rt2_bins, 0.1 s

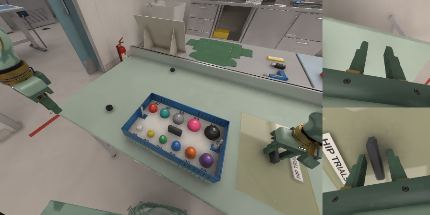R 398 -382 19, 0 0 -100, 32 95 0, 36. L 387 406 161, 1 -1 -100, 32 95 0, 30. Base. Camera 192 11 456, 64 9 -76, 14 -99 0

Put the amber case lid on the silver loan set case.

0 127 128 128 128 128 128 255 128 128 128 128 128 128 186 128 128 128
